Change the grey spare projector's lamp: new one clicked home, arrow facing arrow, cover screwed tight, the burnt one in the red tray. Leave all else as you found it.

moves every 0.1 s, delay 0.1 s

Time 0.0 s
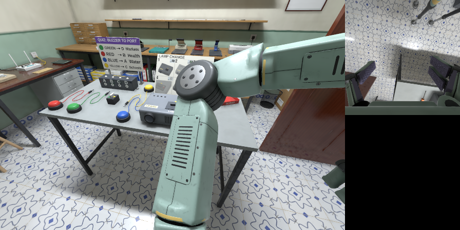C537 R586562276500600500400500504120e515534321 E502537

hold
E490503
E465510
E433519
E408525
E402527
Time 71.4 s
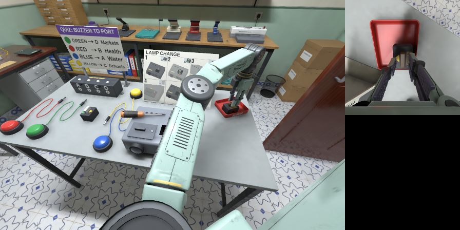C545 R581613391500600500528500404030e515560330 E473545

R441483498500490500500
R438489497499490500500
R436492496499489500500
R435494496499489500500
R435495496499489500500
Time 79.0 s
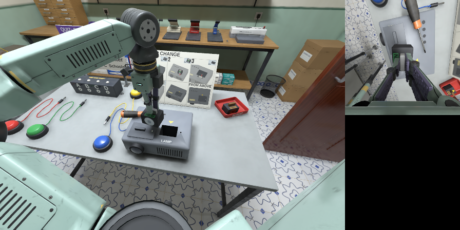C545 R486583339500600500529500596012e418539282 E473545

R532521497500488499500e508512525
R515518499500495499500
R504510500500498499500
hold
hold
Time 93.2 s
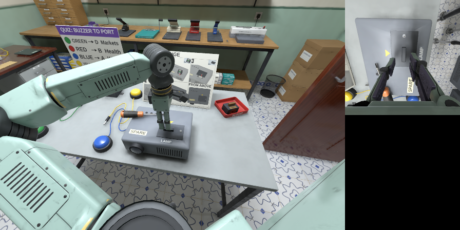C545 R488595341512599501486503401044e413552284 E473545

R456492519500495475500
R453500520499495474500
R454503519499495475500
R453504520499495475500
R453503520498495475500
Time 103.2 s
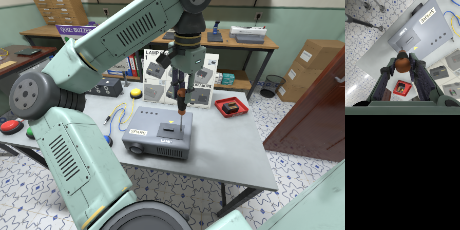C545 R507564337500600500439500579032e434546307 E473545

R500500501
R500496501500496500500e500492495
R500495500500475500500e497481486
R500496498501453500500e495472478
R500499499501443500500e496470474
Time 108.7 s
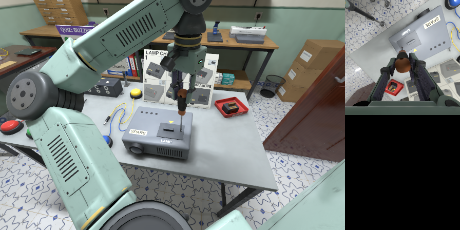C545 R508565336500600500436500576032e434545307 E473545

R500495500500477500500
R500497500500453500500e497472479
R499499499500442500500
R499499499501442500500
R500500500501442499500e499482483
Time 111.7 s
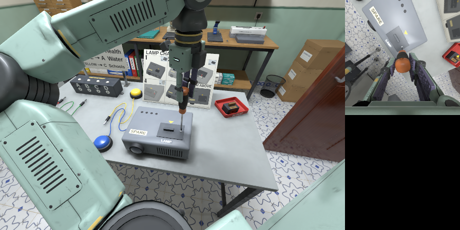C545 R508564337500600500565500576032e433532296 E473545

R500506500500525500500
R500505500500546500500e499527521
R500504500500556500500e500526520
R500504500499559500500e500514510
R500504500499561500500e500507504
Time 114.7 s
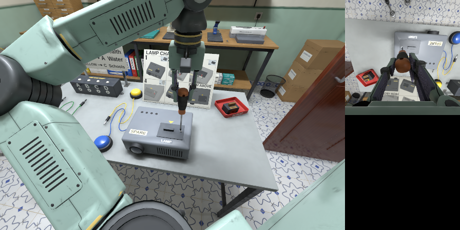C545 R508563336500600500401500489032e433531295 E473545

R500500499501440500500e500501500
R500500500500441500500e501501501
R501500500500440500500e501499500
R501500500500440500500e500499500
R501500500500441499500e500500501
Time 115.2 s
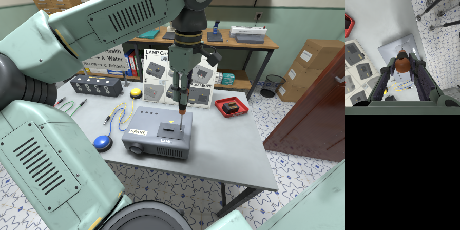C545 R508563336499600500457500410032e433531295 E473545

R500500500501441499500e500502501
R500500500501441500500e500502501
R501499500500441500500e501500502
R501499500500441500500e501499501
R500500500500441500500e500499499
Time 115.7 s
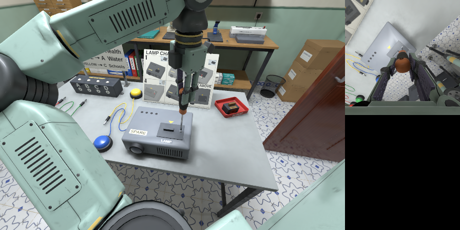C545 R508563336500600500570501428032e433531296 E473545

R500500501500440500500e500499499
R500500501500440500500e500499500
R500500501501440500500e500501500
R500500500501440500500e500502501
R500499500500441500500e500500500
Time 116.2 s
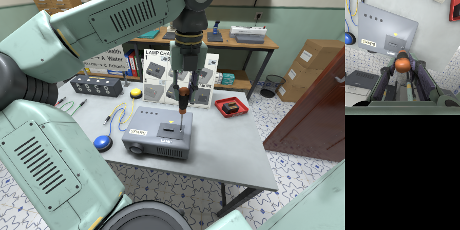C545 R508563336499600500598500521032e433531296 E473545

R500500500500444500500e500500501
R500500500500465500500
hold
R500499500500498500500e499502501
hold
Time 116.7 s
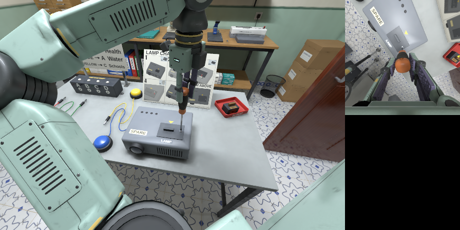C545 R508563336499600500565500576032e433531296 E473545

hold
R499505501500501500500
R499509501500506500500
R500506500500525500500
R500504500500545500500
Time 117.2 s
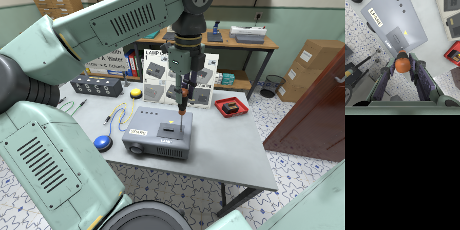C545 R508565337499600501576500565032e432534298 E473545

R500504500499557500500e500526519
R500504500499560500500e500520514
R500504500499561500500e499510506
R500504500499560500500e498502500
R499504500499561500500e498499497
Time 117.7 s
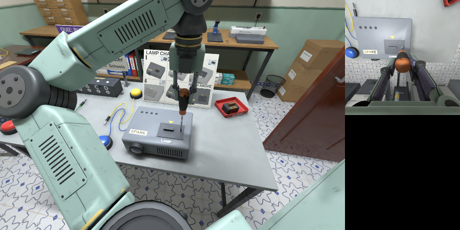C545 R508565337500600500597500474032e433541304 E473545

R499504500500561500500e499503501
R499505500500561501500e499505502
R500505500500561501500e500502501
R499505500500561501500e499499498
R499505500500561501500e499500499
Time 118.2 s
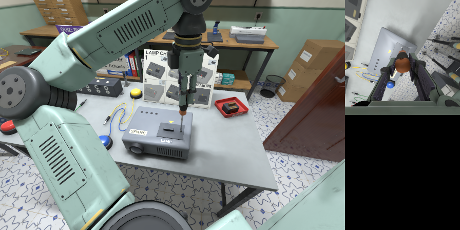C545 R508565336500600500507500400032e433541303 E473545

R499505501500561501500e499502500
R499505501500559501500e499501500
R499505501500559500500e498504501
R499505501500560500500e498503500
R499505501501560500500e498500498
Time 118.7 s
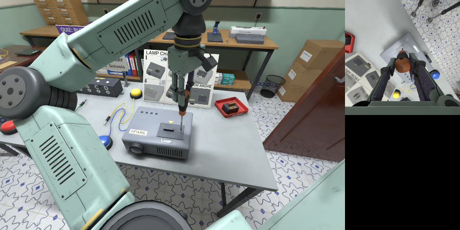C545 R508565336500600499413500450032e433541304 E473545

R500505501501560500500e498499497
R500505501500561500500e498500498
R500505501500561500500e500505503
R500505501500561500500e501521514
R500504501500557500500e503521515
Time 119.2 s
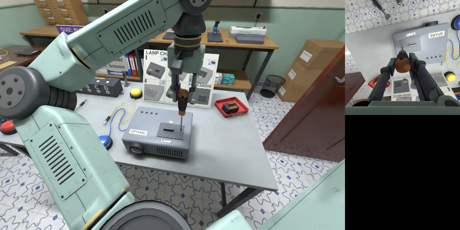C545 R508565337500600500417500556032e433544306 E473545

R500500501500536500500e502508506
R499496500500510500500
R499495499501478500500e497482487
R500497499501453500500e496471478
R500499500500442500500
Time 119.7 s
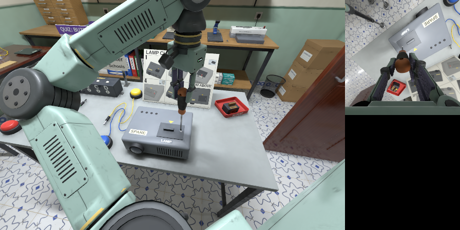C545 R508564336500600500421500562032e433543305 E473545

R500500500500440500500
R500500500500441500500e500481484
R500499499501440499500e500493494
R500499500501440499500e499501500
R500500500500442500500e500501501
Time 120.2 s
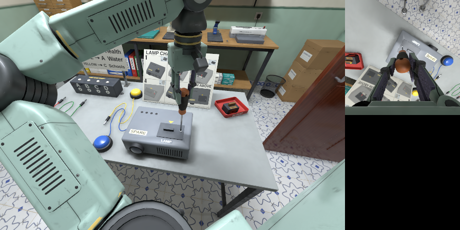C545 R508563336500600501415500447032e432531295 E473545

R501500500499440500500e501500501
R501500500500441500500e501499500
R500500500500441500500e500499499
R500500500500442500500e500500500
R500500501501441500500e500501501
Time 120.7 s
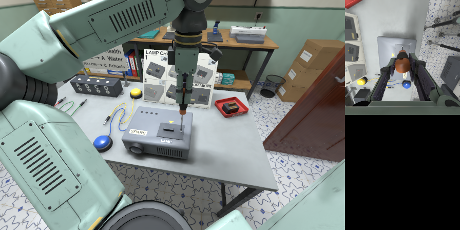C545 R508564336500600500500500400032e433531295 E473545

R501500501501440500500e500501501
R501499500500441500500e500501501
R500499500500440500500e500501501
R499500500500440500500e499501500
R500500500500442500500e499500499
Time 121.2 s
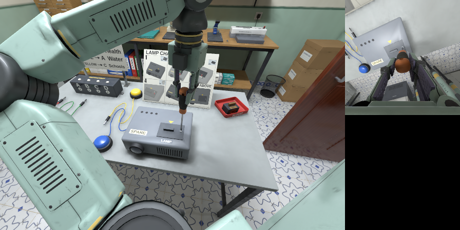C545 R508563337500600500594500466032e433531296 E473545

R500500501500440500500e500499499
R500500501500439500500e500501501
R500500500501440500500e499502501
R500500500501444500500e499498498
R499500500500466500500
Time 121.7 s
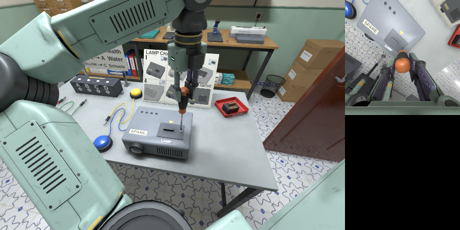C545 R508564337500600501579500561032e433531296 E473545

R500500500499487500500
R500499500
hold
hold
hold
R500500499
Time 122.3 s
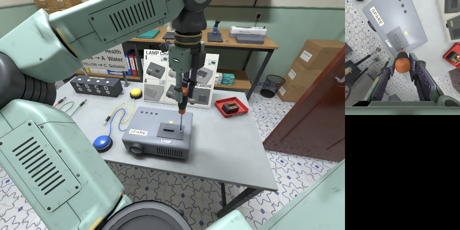C545 R508564337500600500565500576032e433530295 E473545

R500500499501501500500
R500504499
R500508499500505499500
R500506500500524500500
R501505500500545500500e499528522
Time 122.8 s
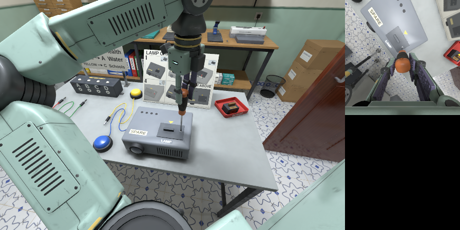C545 R508565336500600501571499571032e432531295 E473545

R500504501499556500500e501532525
R500504501499559500500e500521515
R500504500500560500500e499509505
R500504500500561500500e498503500
R500504500500561500500e498501499
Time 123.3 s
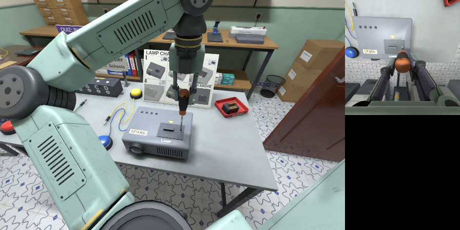C545 R508565336500600501593500463032e432541303 E473545

R500504501500561500500e499504502
R500504500500561500500e500504502
R500504501500560501500e499501499
R499504501500559501500e499499498
R499504501500560500500e499503501
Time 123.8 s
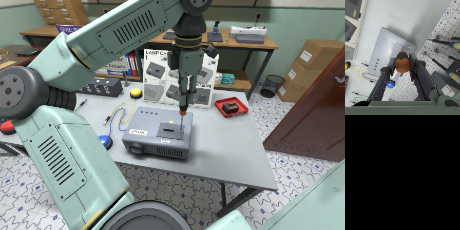C545 R508565336500600500519500402032e432541303 E473545

R499504501500561500500e499503501
R500504501501561501500e499501500
R500504501501559501500e499500499
R500504501501560500500e498498497
R500504501500559500500e498502499
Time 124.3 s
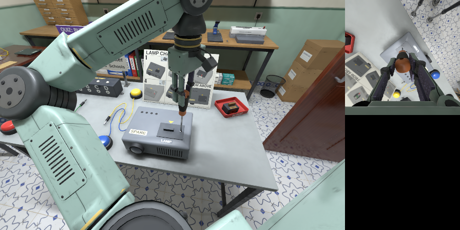C545 R508565336500600500413500451032e432541303 E473545

R500504501501559500500e499504501
R500504501501560500500e498503500
R500504500500561500500e497502499
R500504500500559500500e501512508
R500504501500555500500e501511507
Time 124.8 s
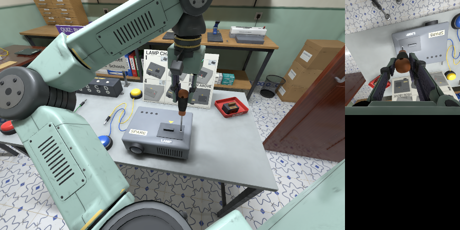C545 R508565336500600501418500557032e433543305 E473545

R500500501500534500500e501500501
R500496500500510500500
R500495500500478500500
R500497500500453500500
R500499500500443500500
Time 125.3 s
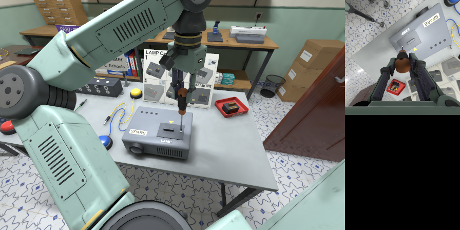C545 R508564336500600500414500552032e432538301 E473545

R500499500500442499500
R500499500500441499500e500485487
R500500500500439500500e500497497
R500500500500441500500e500502501
R500500500500441500500e500502501
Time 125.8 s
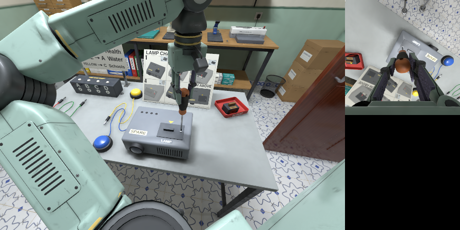C545 R508564336500600500416500446032e433531295 E473545

R500499500500441499500e499500500
R500500500500441499500e499499499
R500500500500441500500e500499499
R500500500500440500500e501500500
R500500500500440500500e500500500
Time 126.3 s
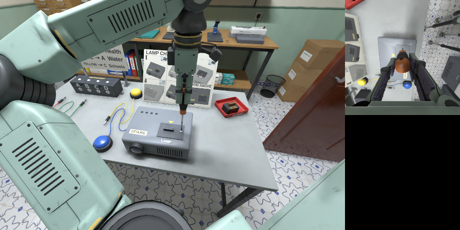C545 R508564336500600500500500400032e432531295 E473545

R500500500500441500500e500501501
R500500500500441500500e500502502
R500499500500440499500e500501501
R500499500500440499500e500500500
R500500500500440500500e500499499
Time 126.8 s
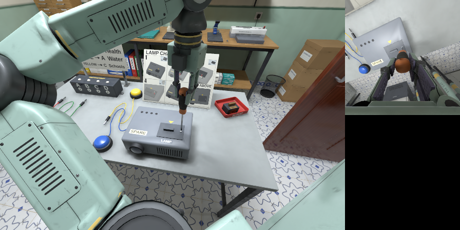C545 R508563336500600500594500466032e432531295 E473545

R500500500500440500500e501499500
R500500500500441500500e500499500
R500500500500440500500e500500500
R500500500500444500500e500498498
R500500500500466500500
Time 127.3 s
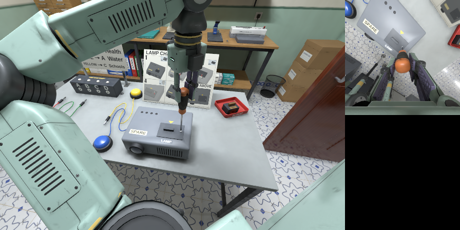C545 R508564336500600500573500569032e433530295 E473545

R500499500500488500500
hold
R500500500
hold
R500500499
R500500499499502500500
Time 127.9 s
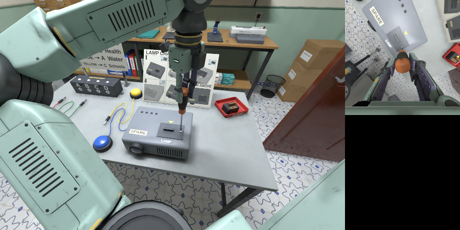C545 R508564336500600500565500576032e433529294 E473545

R500504499
R500508500500505500500
R500506500500524500500e497518513
R500504500500545500500e498529522
R500504501500557500500
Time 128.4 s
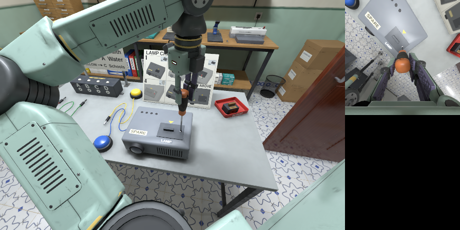C545 R508565336500600500587500549032e432536299 E473545

R500504501499560499500e500522516
R500504501499559499500e498508504
R500504500500561499500e499506503
R500504500500561499500e498506502
R500504501500561500500e499504501
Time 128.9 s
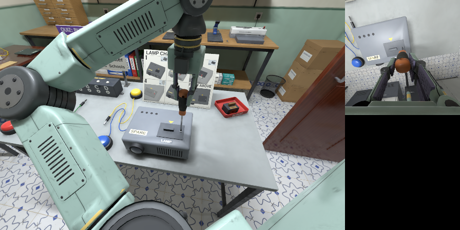C545 R508565336500600500582500443032e432541303 E473545

R500504501499561500500e499501499
R500504501499560500500e498499498
R500504500500560500500e498502500
R500504500500562500500e499504502
R500504501500560500500e499503501
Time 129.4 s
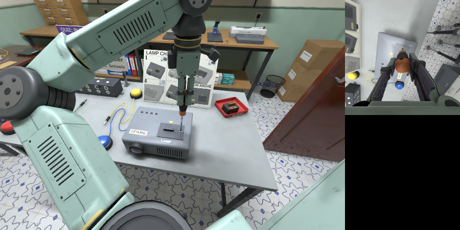C545 R508565336500600500485500401032e432541303 E473545

R500504501500558500500e499502500
R500500500500478500500e500500500
hold
hold
hold
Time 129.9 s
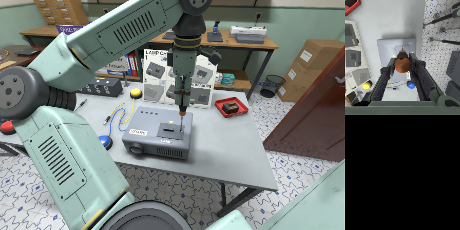C545 R508565336500600500482500402032e432541303 E473545

hold
R500500500500504500500
R500500500500507500500e500496497
R500497500500506500500e500490493
R500494500e501488492
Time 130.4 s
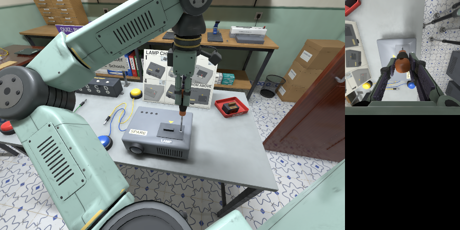C545 R508565336500600500476500403031e432540302 E473545

Re501492496
hold
hold
hold
R497490500500500498500
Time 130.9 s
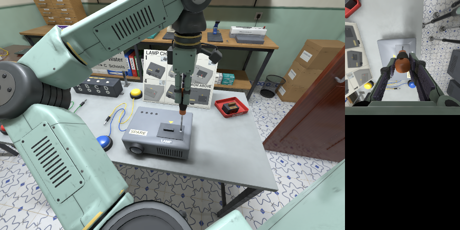C545 R508564336500600500475500403031e432538301 E473545

R491481501500500495500
R475483506501500488500
R459491511501500481500e462525470
R451501515500498476500e457528458
R451508516500497476500e462531459
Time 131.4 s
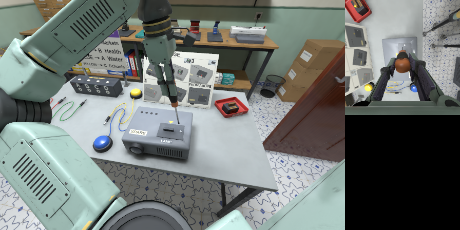C545 R493558340527596501477507403031e419546289 E473545

R452513517500495477500e468531460
R453516517498493477500e475537469
R455519517497492477500e481547480
R456523517496492476500e486553487
R459526517495493476500e492551492
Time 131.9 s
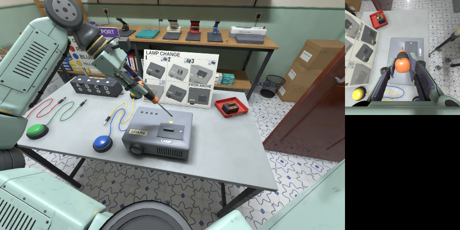C545 R467567350566575503494510401031e406570275 E473545

R462527517495494477500
R466529517495495478500
R469529516495496478500
R477525513497497482500
R486517509499499489500
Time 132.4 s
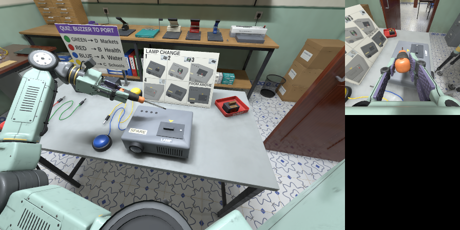C545 R449580358590543505505501400031e406592274 E473545

R494508504500500495500
hold
hold
hold
R498508501500500495500
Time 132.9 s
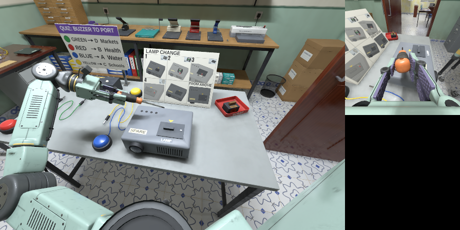C545 R448583360592539505505500400031e407594275 E473545

R496517501500500490500e505519498
R495527500500500486500
R494533499501500485500
R495537500501500484500
R497536500500501485500
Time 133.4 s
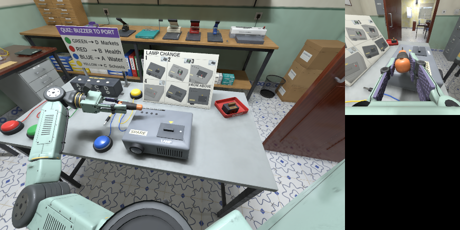C545 R445599360599515505505500400031e411612273 E473545

R499529500500501490500
R499520500500500495500
R499510500
R500503500
hold
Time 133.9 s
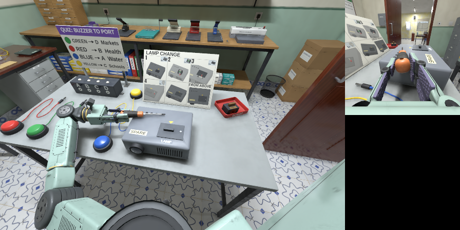C545 R445609360600505505505499400031e415619273 E473545

hold
R500500500
R500501500500500499520
hold
hold
